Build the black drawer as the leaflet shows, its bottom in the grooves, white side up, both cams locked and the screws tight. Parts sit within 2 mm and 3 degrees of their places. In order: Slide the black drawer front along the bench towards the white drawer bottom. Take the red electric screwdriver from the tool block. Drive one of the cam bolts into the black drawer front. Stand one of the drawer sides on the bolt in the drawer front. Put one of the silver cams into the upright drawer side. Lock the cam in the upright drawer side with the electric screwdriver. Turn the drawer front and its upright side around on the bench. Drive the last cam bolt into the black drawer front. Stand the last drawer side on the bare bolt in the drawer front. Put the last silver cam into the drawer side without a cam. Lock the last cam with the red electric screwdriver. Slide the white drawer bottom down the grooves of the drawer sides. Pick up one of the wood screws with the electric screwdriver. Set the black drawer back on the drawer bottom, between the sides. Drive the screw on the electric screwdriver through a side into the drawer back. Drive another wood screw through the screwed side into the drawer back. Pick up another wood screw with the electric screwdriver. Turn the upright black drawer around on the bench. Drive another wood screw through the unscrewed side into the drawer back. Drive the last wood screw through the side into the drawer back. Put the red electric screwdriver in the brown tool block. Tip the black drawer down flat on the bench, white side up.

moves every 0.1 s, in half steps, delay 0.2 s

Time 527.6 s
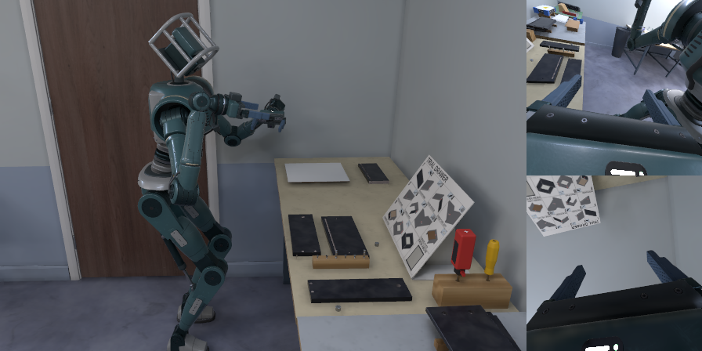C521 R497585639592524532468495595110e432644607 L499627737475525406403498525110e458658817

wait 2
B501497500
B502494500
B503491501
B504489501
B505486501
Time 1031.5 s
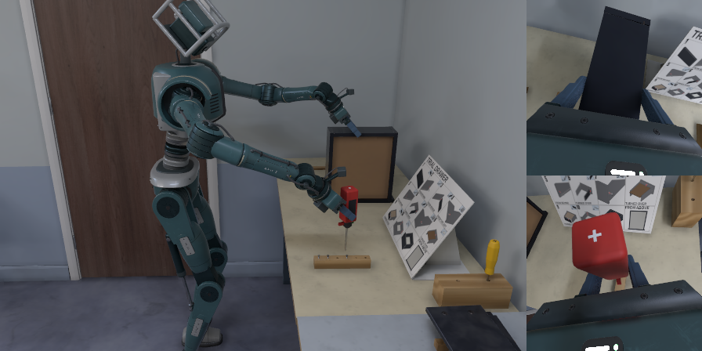C521 R562654580566570527536501407042e458584557 L592623715567574501501501400094e502597766

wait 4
R503504500
R507512503
R507514503
R503510500
R500504500
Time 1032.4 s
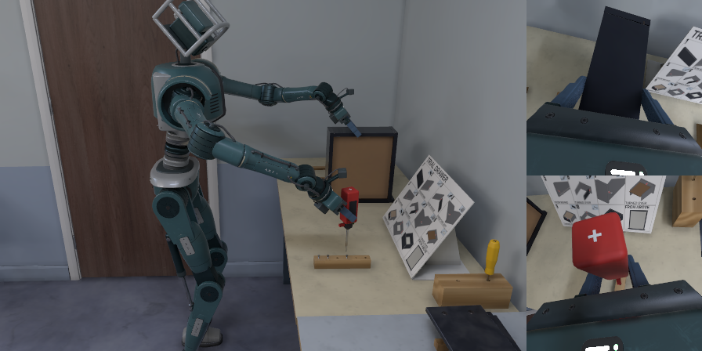C521 R563656581566570527536501407042e459585557 L592623715567574501501501400094e502597766

hold
hold
hold
R498502501
R498506501
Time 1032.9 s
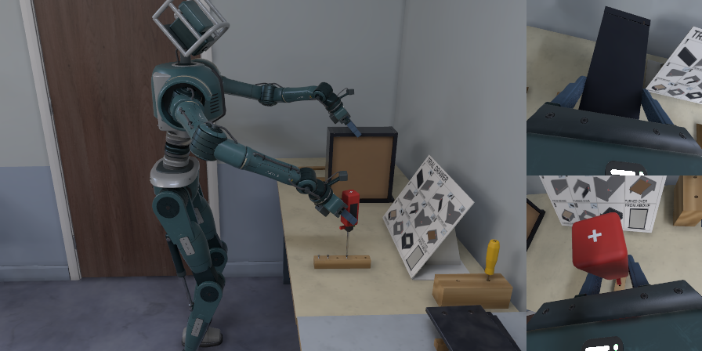C521 R563657580566570527536501407042e460586557 L592623715567574501501501400094e502597766

R498508501
R500506500
R498508501
R498508501500500500500
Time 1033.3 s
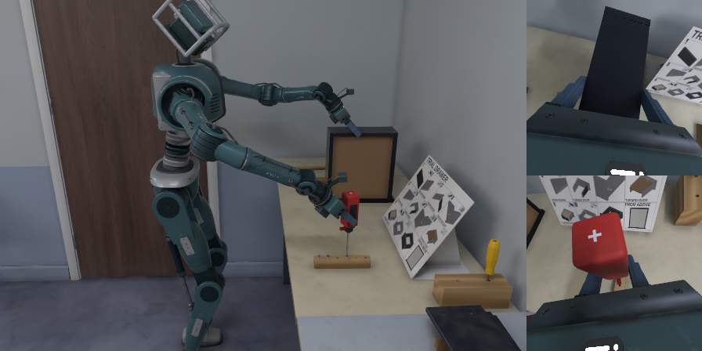C521 R563658581567569527536501407042e460586558 L592623715567574501501501400094e502597766

R498510501
R497510500
hold
R499510498
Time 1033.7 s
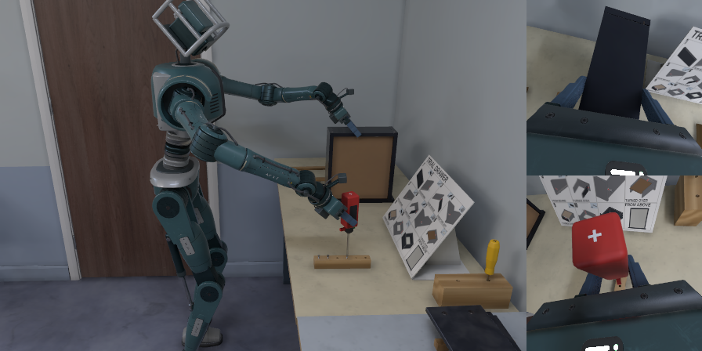C521 R563658581567569527536501407042e460587558 L592623715567574501501501400094e502597766

hold
hold
hold
hold
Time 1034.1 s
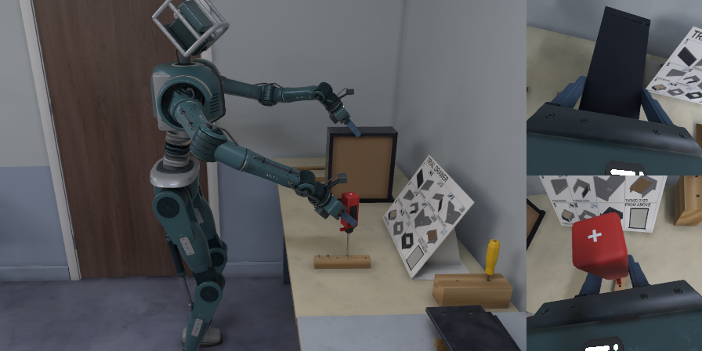C521 R563658581567569527536501407042e460587558 L592623715567574501501501400094e502597766

hold
hold
hold
hold
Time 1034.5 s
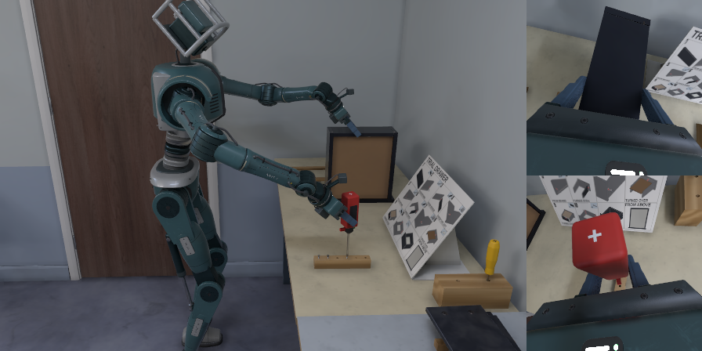C521 R563658581567569527536501407042e460587558 L592623715567574501501501400094e502597766

hold
R497492500
R497472500
R500454500
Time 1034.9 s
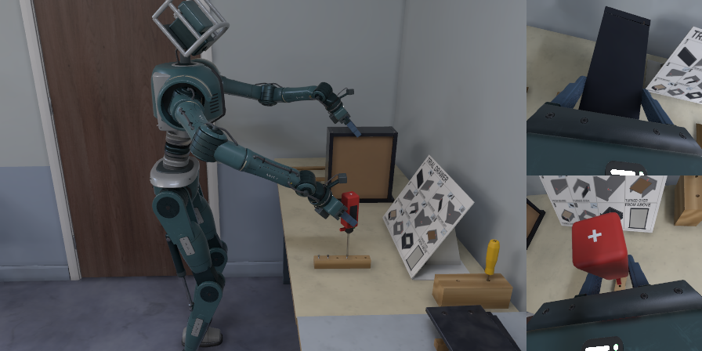C521 R563658581567569527536501407042e460586558 L592623715567575501501501400094e502597766

R501446502
R500436500
R498430501
R500448503
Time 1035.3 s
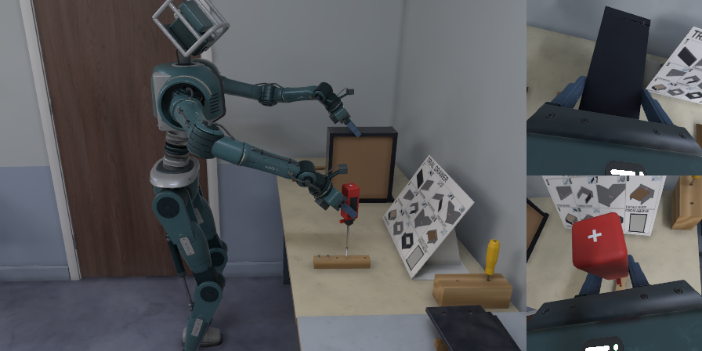C521 R563648581567570526536501407042e457583556 L592623715567575501501501400094e502597766

R500480503
R501494502
hold
hold
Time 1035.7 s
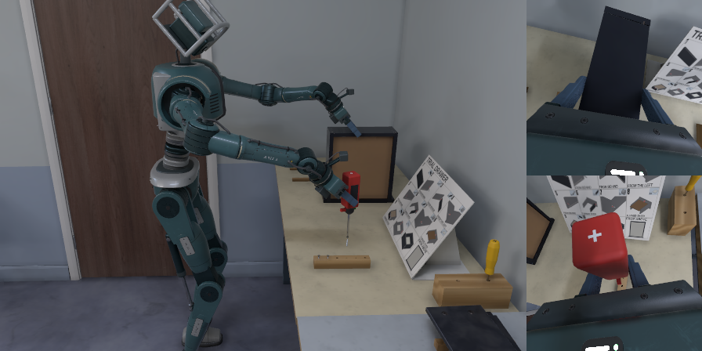C521 R563642581567570526536501407042e455581556 L592623715567575501501501400094e502597766

hold
R500472539496486501500
R499444579491474504500e518486505
R500430598488468504500e527480508
R496434596488468504500e531480510
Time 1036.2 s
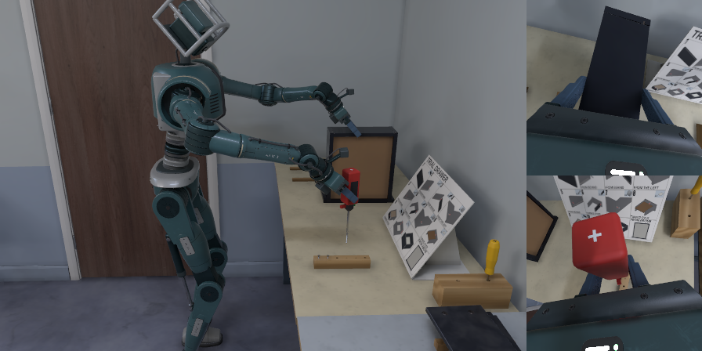C521 R563636589563571530544499410042e457580556 L592623715567575501501501400094e502597766

R495436594487468502500
R492436596485466503500
R488438594485466503500
R487438592486466500500
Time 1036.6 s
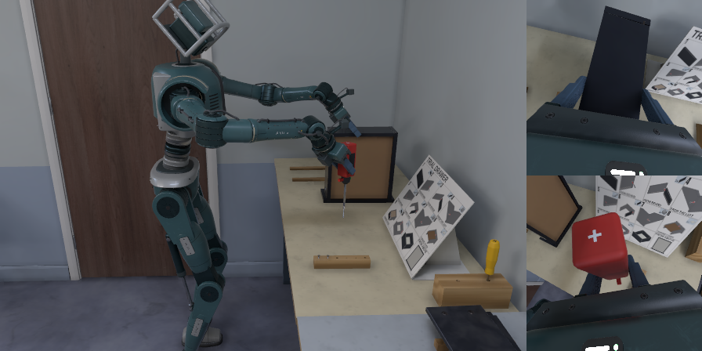C521 R563623609553577537564492424042e465576559 L592623715567575501501501400094e502597766

R485442589484466499500
R482444589484466499500
R480450583483466497500e542472529
R479452581483466497500e543464533
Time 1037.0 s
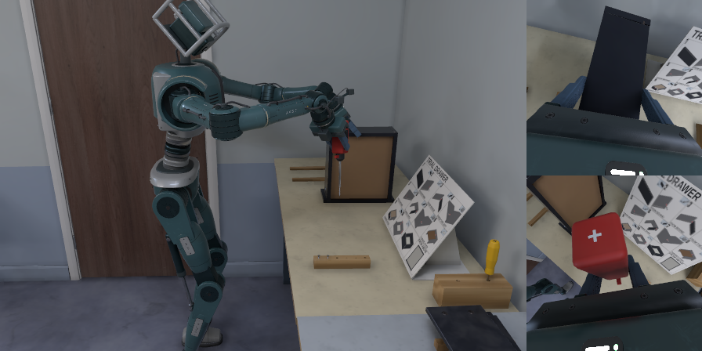C521 R560611628543581539581484444042e474572564 L592623715567575501501501400094e502597766

R475456576482468495500
R474458574482468495500
R474464570482468495500
R474466567481468494500
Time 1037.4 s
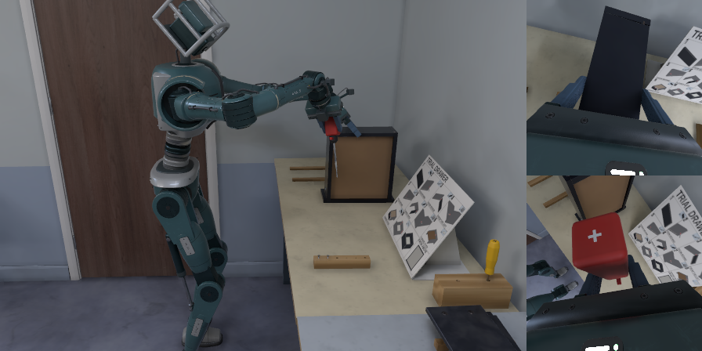C521 R555601644536586538592476468042e483566571 L592623715567575501501501400094e502597766

R473470566483468493500
R472474564481468491500
R471478560481468491500
R472480557480470489500e523470540
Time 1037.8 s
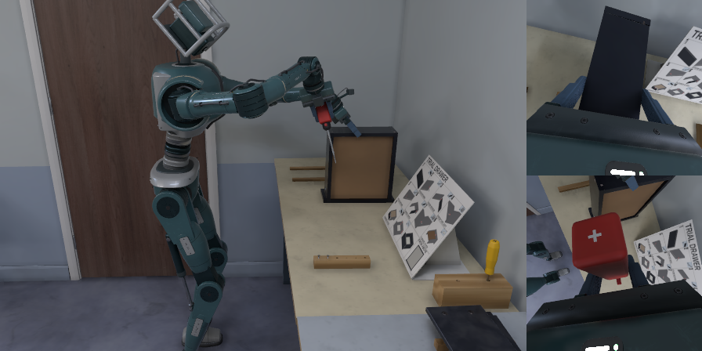C521 R550595658532589533595469494042e490560579 L592623715567575501501501400094e502597766

R472484554482470488500e519470538
R471488552482470488500e519476538
R470494551482470488500e518476539
R470496548481470487500
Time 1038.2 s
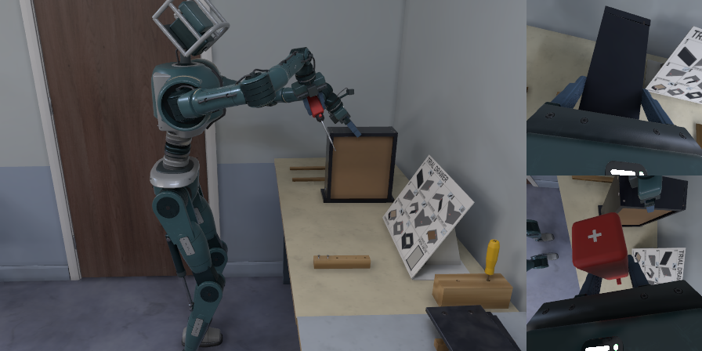C521 R544592670532591528590462520042e494555588 L592623715567575501501501400094e502597766

R470500548482472485500
R469504546482472485500
R471508545481472484500
R470512544483472483500
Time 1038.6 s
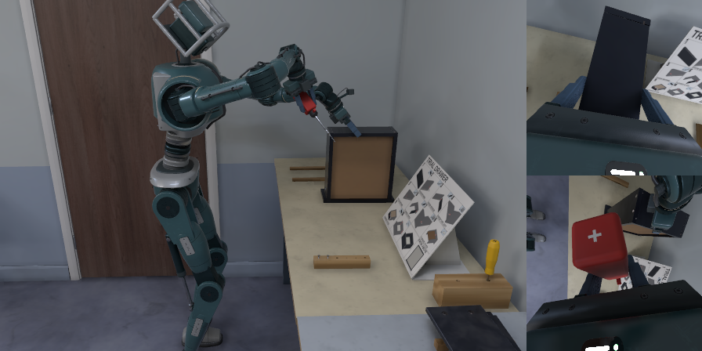C521 R537592680536591522579458544042e498551596 L592623715567575501501501400094e502597766

R470516541483472483500
R469520539483472483500
R469524539483472480500
R467528540483472480500
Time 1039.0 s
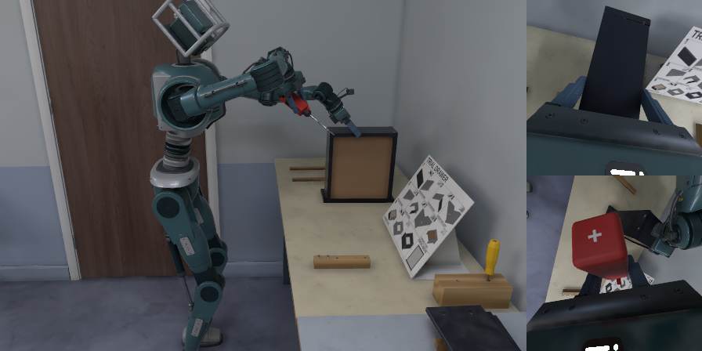C521 R531596689543588518562456565042e501548604 L592623715567575501501500400094e502597766

R469532539485474479500
R468538537485474479500e509492547
R465542537485474479500e509494550
R465546537487474478500e509500555
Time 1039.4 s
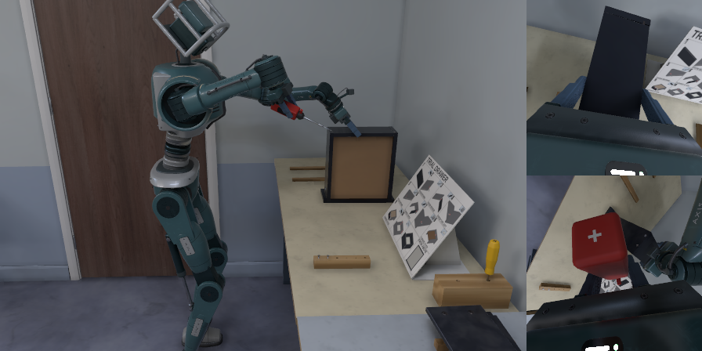C521 R525603697553583518540457581042e503547614 L592623715567575501501500400094e502597766

R464552535487474478500
R463558534487474478500
R465562534488474476500
R473562531489476478500
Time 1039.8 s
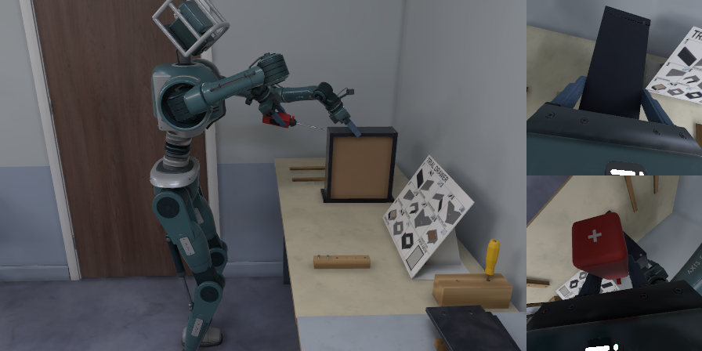C521 R517614705563575521516461591042e505548627 L592623715567575501501500400094e502597766

R503542522492484486500
R530520511497492492500
R534506503
R518502502499498498500
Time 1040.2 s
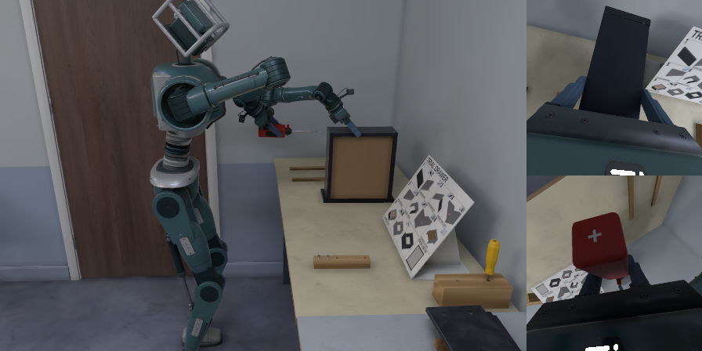C521 R517624710569568525500465594042e506552635 L592623715567575501501500400094e502597766

hold
hold
R500498500
hold
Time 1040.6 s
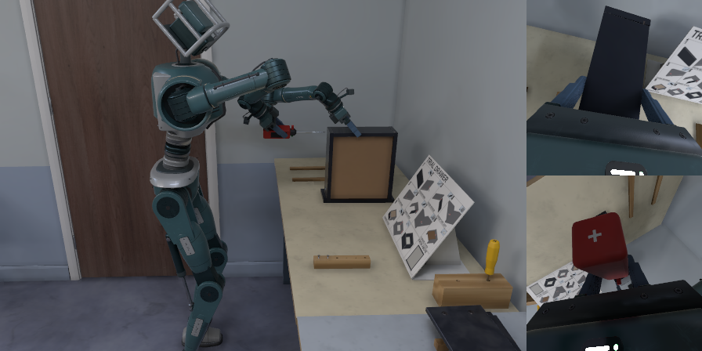C521 R519624710569568525499466594042e507553634 L592623715567575501501500400094e502597766

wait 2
R507500503
R513500505
R516500506
R516500501
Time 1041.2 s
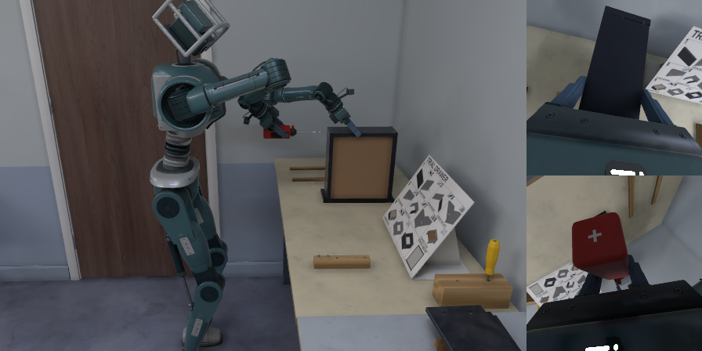C521 R521625711569568525499466594042e507553634 L592623715566575501501500400094e502597766

R514498500
R510498500
R506498501
hold
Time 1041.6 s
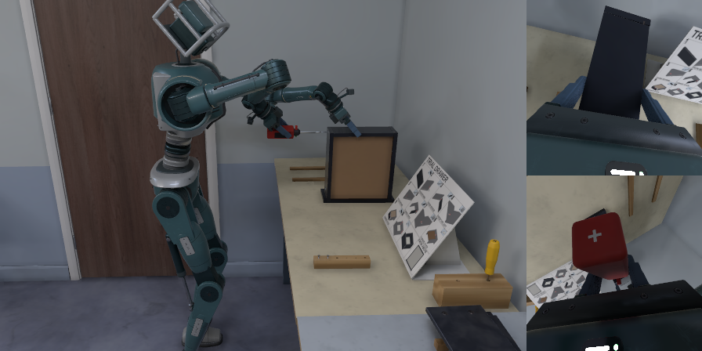C521 R524625711569568525499466594042e507553633 L592623715566575501501500400094e502597766

hold
R500498500
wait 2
R504498499
R510498500
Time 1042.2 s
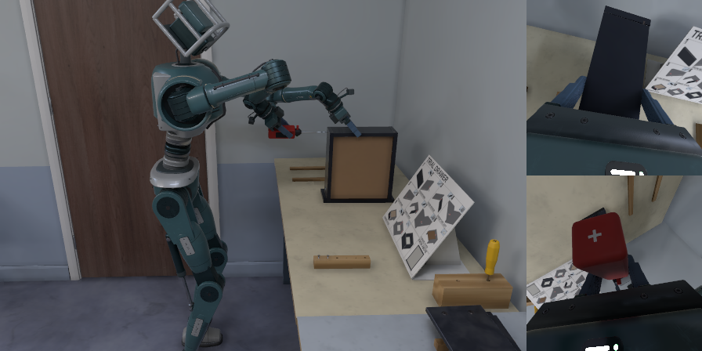C521 R525625711569568525499466594042e507553633 L592623715566575501501500400094e502597766

R512500499
R510500500
R508498501
R507498500
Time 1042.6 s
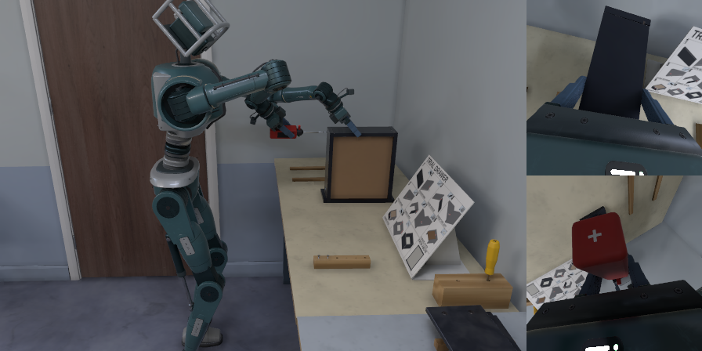C521 R527625711569568525499466594042e507554632 L592623715566575501501500400094e502597766

R507498500
R510498500
R512498499
hold
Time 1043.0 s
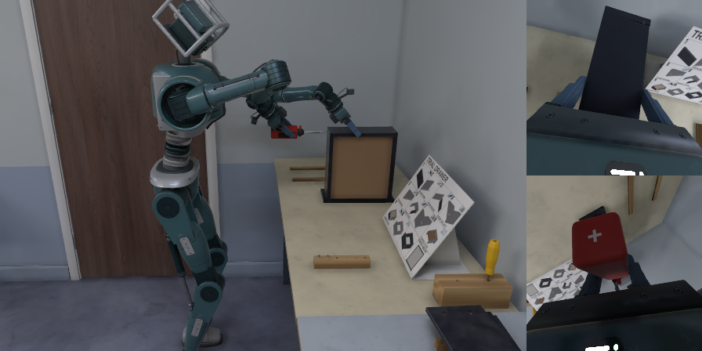C521 R527625711568568525499466594042e507554632 L592623715566575501501500400094e502597766

hold
R512496499
hold
R512496499
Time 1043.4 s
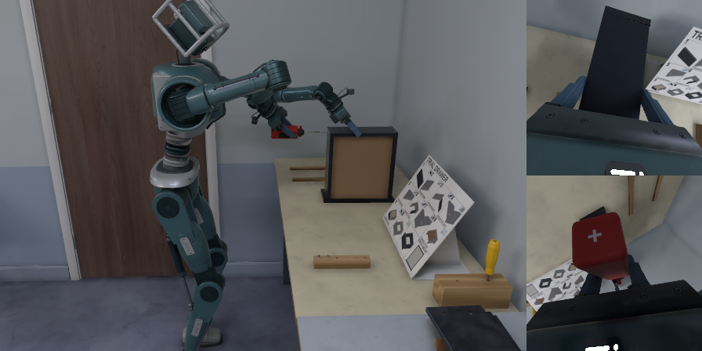C521 R527625711568569525499466594042e507554632 L592623715566575501501500400094e502597766

R512496499
hold
R514496500
hold
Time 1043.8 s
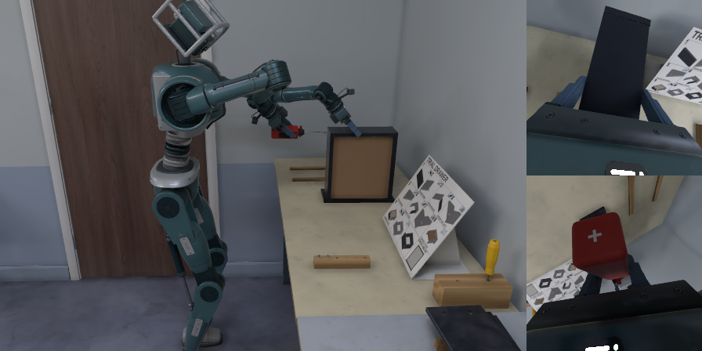C521 R528625711568569525499466594042e507554632 L592623715566575501501500400094e502597766

hold
hold
hold
hold
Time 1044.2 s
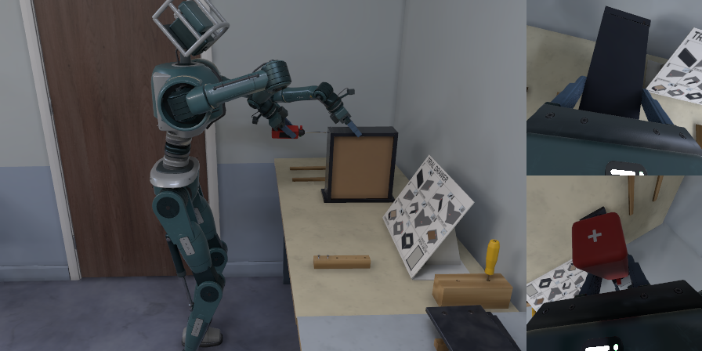C521 R528625711568569525499467594042e507554632 L593623715567575501501500400094e502597766

hold
R513496498
R514496500502502496500
hold
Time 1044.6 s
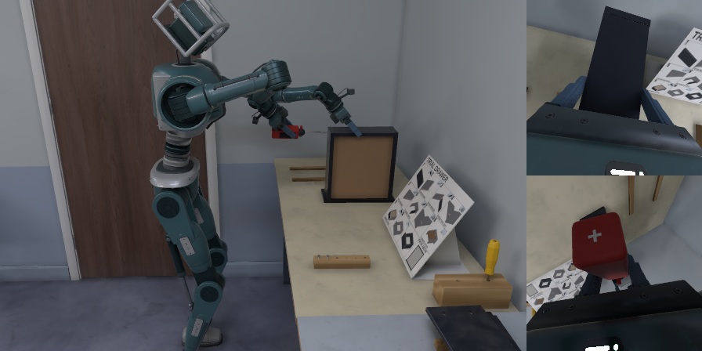C521 R528625711568569525499467594042e507554632 L593623715567575501501500400094e502597766

R514496500
hold
R516496498
hold
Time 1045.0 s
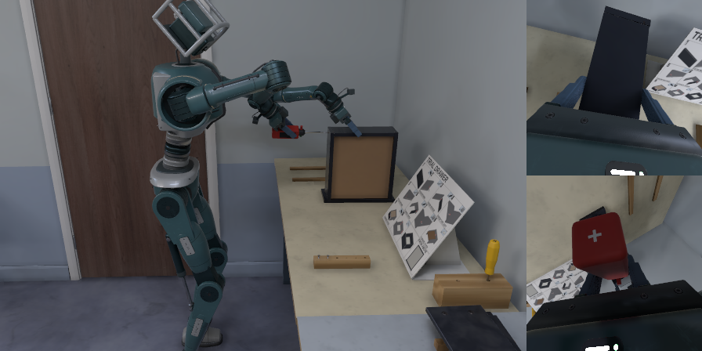C521 R528625711568569525499466594042e507554632 L593623715567575501501500400094e502597766

hold
hold
hold
hold
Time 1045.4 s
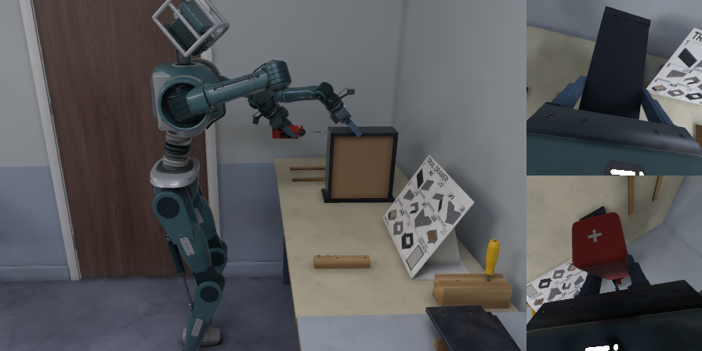C521 R529625711568569526499466594042e507554632 L593623715567575501501500400094e502597766

hold
R514496500
hold
hold
